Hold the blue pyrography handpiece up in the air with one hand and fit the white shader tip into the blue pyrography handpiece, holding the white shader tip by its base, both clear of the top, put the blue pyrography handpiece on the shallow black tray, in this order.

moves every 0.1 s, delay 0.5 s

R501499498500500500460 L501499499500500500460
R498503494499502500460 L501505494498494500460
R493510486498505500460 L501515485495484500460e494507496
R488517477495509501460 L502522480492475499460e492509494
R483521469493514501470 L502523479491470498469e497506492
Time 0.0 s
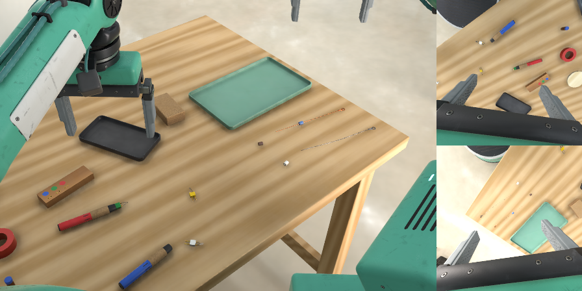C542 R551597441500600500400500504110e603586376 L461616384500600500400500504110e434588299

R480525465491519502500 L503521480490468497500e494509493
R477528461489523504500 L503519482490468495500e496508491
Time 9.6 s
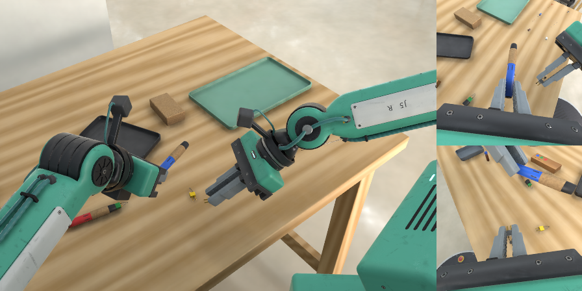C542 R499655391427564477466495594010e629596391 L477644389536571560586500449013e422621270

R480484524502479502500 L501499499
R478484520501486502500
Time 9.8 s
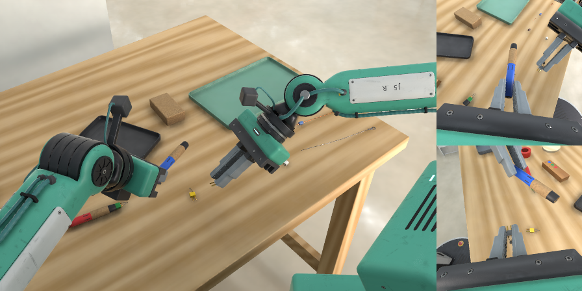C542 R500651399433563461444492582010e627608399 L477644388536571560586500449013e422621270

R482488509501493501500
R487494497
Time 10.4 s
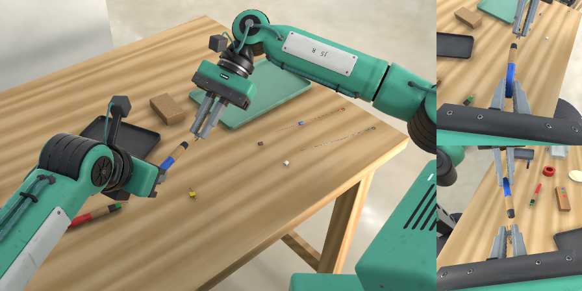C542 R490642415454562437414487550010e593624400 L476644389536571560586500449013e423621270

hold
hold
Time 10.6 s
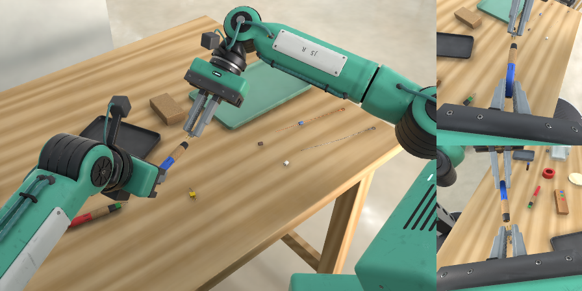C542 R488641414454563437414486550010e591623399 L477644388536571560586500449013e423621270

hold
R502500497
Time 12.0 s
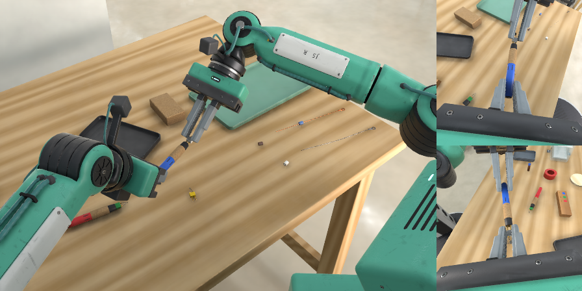C542 R488642411454563437414486550010e593623399 L477644388536571560586500449013e423621270

R496499489
R496499491
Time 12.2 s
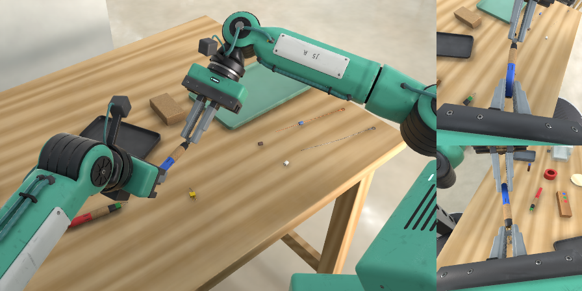C542 R488642410454563438414486550010e593623399 L476644388536571560586500448013e423621270

R497499491498499501500
R498499492
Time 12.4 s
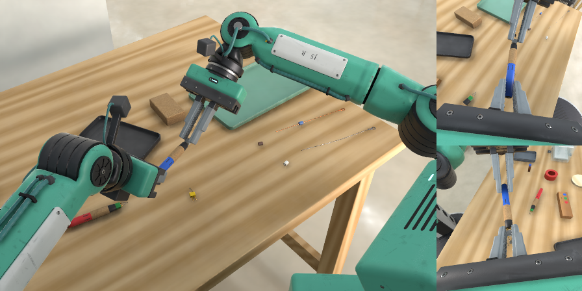C542 R487642410454562437414487550010e593623399 L476644388536572560586500449013e423621270

R499499494499499500500
R500499497500499500500
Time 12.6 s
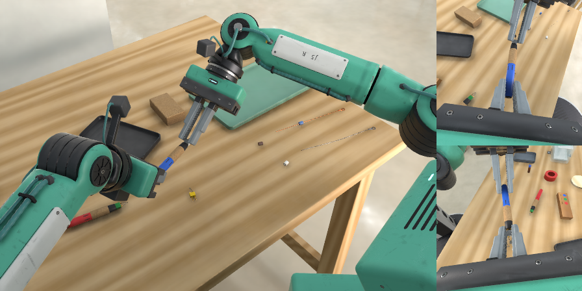C542 R487642409453562437414486550010e593623399 L476644388536572560586500449013e423621270

R501500498e497498498
R502500500500500500500e497498498
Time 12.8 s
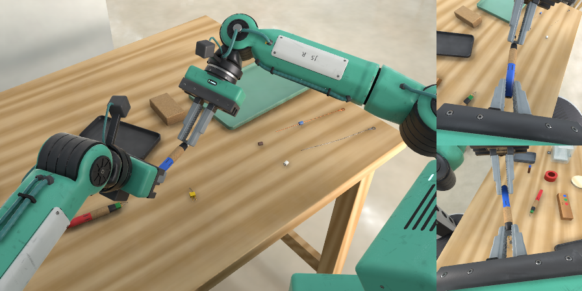C542 R486642409454563437414487550010e593623399 L476643388536572560586500449013e423621270

R503499501501500499500
R502499501
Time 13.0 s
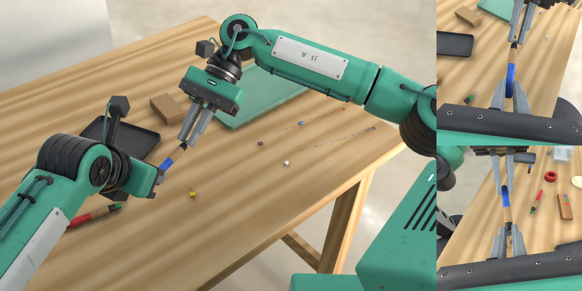C542 R487642408453562437414487550010e593623399 L476643388536572560586500449013e423621270

R502499501
hold
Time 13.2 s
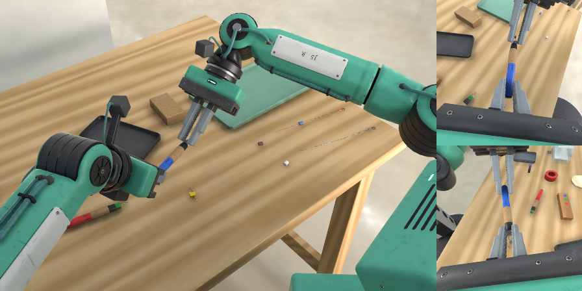C542 R487642409454563437414487550010e593622399 L476644388536571560586500449013e423621270

hold
hold
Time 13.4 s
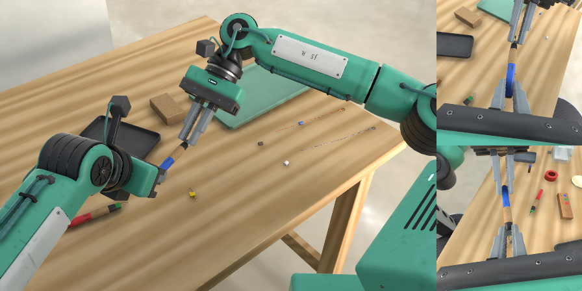C542 R487642409454563437414487550010e593621399 L477644388536571560586500449013e423621270

R501499499
R501499499501500500520
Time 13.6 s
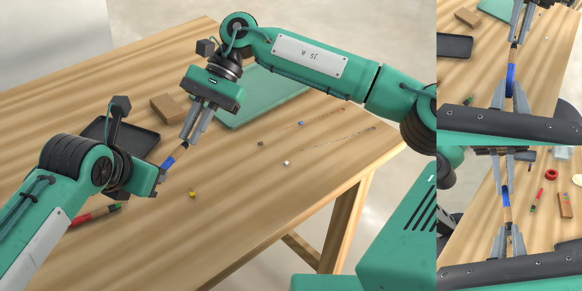C542 R487642409454563438414487549010e593621398 L477644389536571560586500449013e422621270

hold
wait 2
R502497500
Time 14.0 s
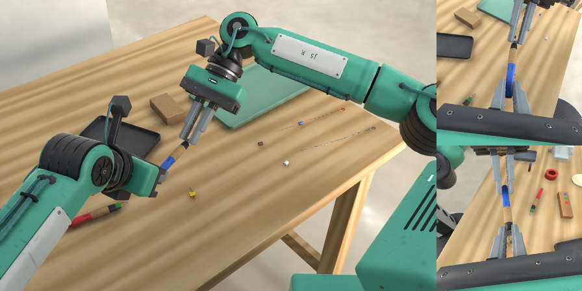C542 R487642409454563438414487549010e593622399 L477644389536571560586500449013e422621271

R506489505
R513480510 L500499501
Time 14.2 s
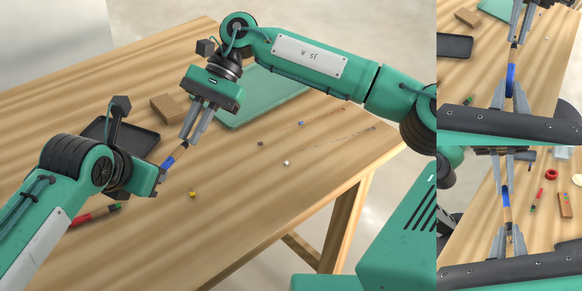C542 R487642409454564438414487549030e593621398 L477644389536571560586500449013e422621270

R524477509 L495499508e501491505
R532480506 L489499517e502484510
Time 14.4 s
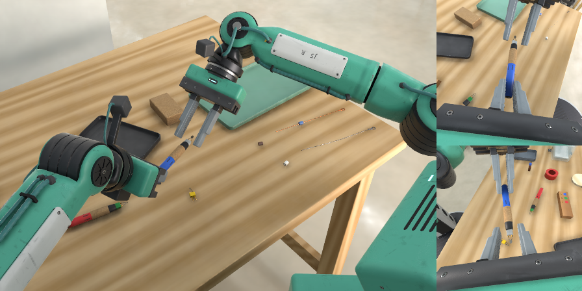C542 R487642409454564438414487549030e593621398 L477644389536571560586500449013e423621270

R531486503 L482500528e495486522
R524492500 L474500538
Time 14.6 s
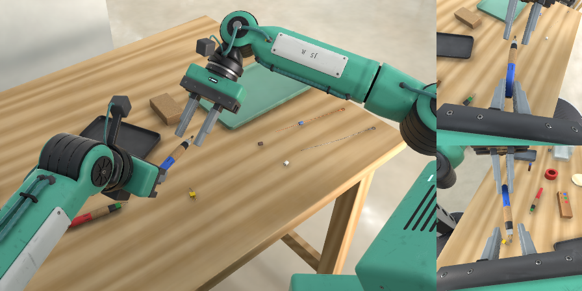C542 R488640411454564438414487549030e593621398 L477644389536571560586500449013e423621270

R512496498 L468501546
R504498498 L466501550501501500500
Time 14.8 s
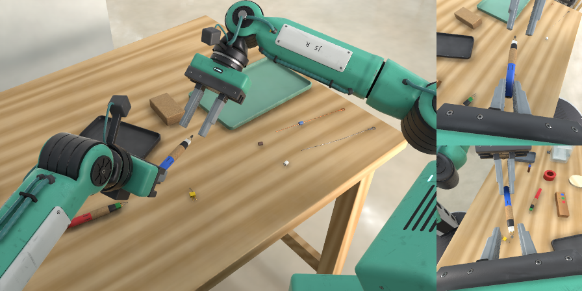C542 R493635413454564438414487549030e595619398 L475644390536571560586500449013e423619271

L469500548501512501500
L474500544501524501500
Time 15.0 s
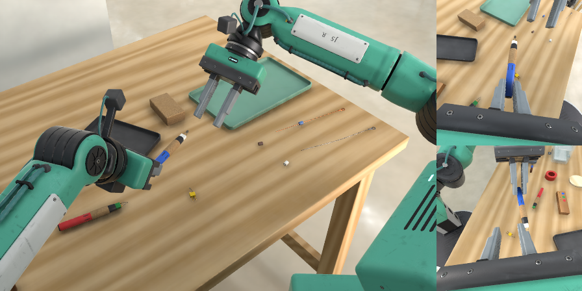C542 R500632414454564438414486550030e602617400 L472644396536571560586500448013e422616276

L481501532500525500500
L488500520500520499500
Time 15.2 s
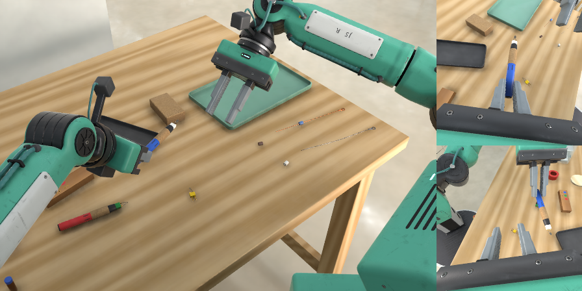C542 R502632414454564438414486550030e606616400 L465644406537571560585500448013e418616285

L491498514501517500500
L491498513501517500500
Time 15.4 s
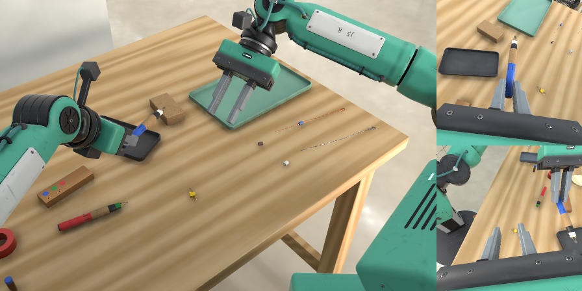C542 R502631414454564438414487549030e606616400 L458644417541571557581500442013e412620297

L490499514501519500500
L489499515500520500500
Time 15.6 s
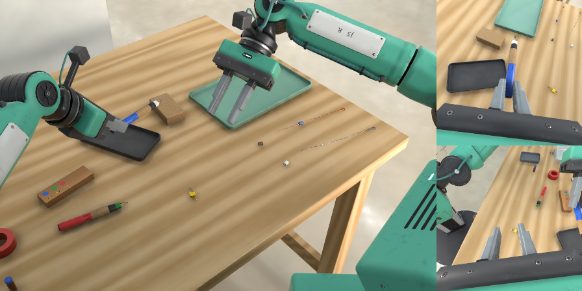C542 R502632414454564438414487550030e606616400 L453645425551571548568500427013e407630310

L489499516500521500500
R501499499 L488500518501523500500
